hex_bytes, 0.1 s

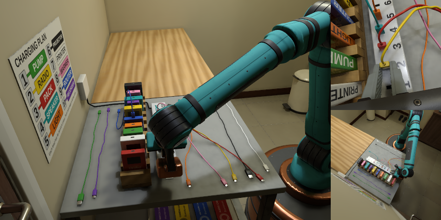R -27 539 632, -10 80 59, 99 3 13, 15. Base. Camera 1399, -2 53 85, 100 4 0

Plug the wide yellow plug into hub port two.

7FF80A7FA800800800FFE800800800
